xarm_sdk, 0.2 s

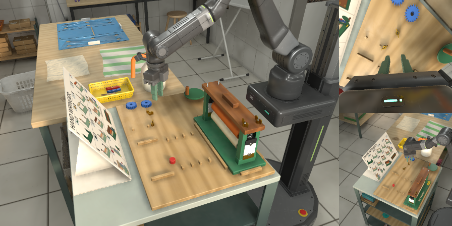R 631 -58 139, -1 0 -100, -75 -66 0, 30. Base. Camera 873 911 741, -24 -79 -57, -95 30 -2
arm.set_servo_cartesian([630.6, -58.0, 139.1, 179.8, 0.3, -48.5])
arm.set_gripper_position(232)
base.move(0.0, 0.0, 0.0)

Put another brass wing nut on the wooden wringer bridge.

arm.set_servo_cartesian([647.6, -90.8, 102.3, 180.2, 0.3, -41.0])
base.move(0.0, 0.1, 0.0)
